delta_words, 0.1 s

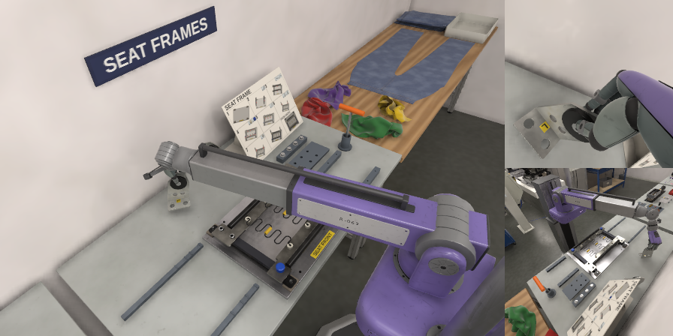R -316 843 872, 14 99 7, -46 0 89, 6, tips 17 38 121, 21 61 122, 4 57 123, -12 53 119, -28 56 107. Base. Camera 999, -3 68 74, 100 4 0

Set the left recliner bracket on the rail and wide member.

R right 16 up 14 near 18 ccw 13 close 6t505543469i498471488m500484492r501494498l500500500
